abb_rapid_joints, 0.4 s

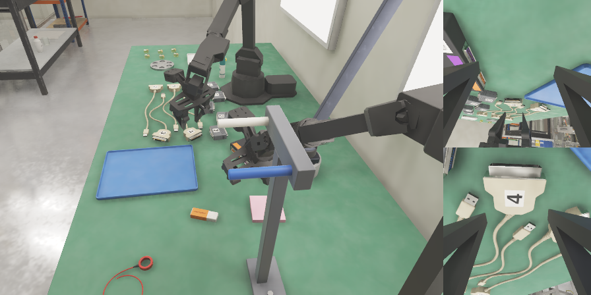R joints 58 14 109 -17 65 114, 299 -193 51, 17 -23 -96, 75 66 -2, 54. L joints 75 4 126 -8 17 17, 181 64 64, 19 -52 -83, 91 41 -5, 66. Camera 307 602 552, -11 -79 -60, -99 12 2
T_ROB_R: MoveAbsJ [57.7,13.5,108.6,-17.2,64.7,114.4], vmax, fine, tool0;
T_ROB_R: g_MoveTo 54.0;
T_ROB_L: MoveAbsJ [74.6,3.6,125.7,-8.2,17.0,16.8], vmax, fine, tool0;
T_ROB_L: g_MoveTo 66.0;

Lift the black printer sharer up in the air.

T_ROB_L: MoveAbsJ [75.9,8.0,118.7,4.5,29.6,28.0], vmax, fine, tool0;
